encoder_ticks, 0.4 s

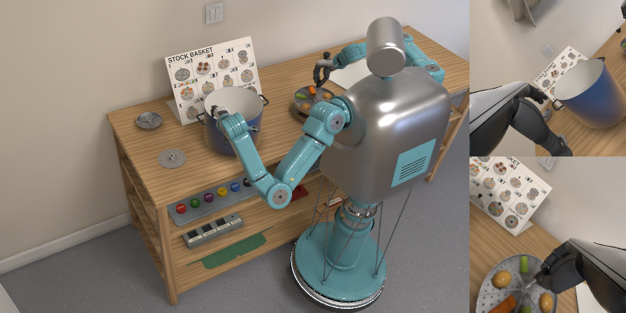R joints 91 30 -82 128 49 -95 95, 444 -54 1009, 2 12 -99, 100 0 2, 11, tips 16 34 124, 21 62 125, 4 59 125. L joints -12 44 81 122 90 -97 -18, 292 520 1092, 34 -6 -94, -92 16 -34, 96, tips 15 12 123, 21 -106 124, 4 -106 125. Torso joints 296. Base. Camera -748 1096 2128, 61 -37 -70, -50 -87 3
3079,2395,1116,3506,2605,969,3131,11,16,34,124,21,62,125,4,59,125,1908,2551,2967,3434,3075,944,1841,96,15,12,123,21,-106,124,4,-106,125,296,0,0,2048

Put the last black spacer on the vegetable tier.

3064,2396,1105,3507,2584,975,3134,0,16,41,122,21,58,124,4,55,123,1908,2550,2967,3434,3075,944,1841,96,15,12,123,21,-106,124,4,-106,125,296,0,0,2048
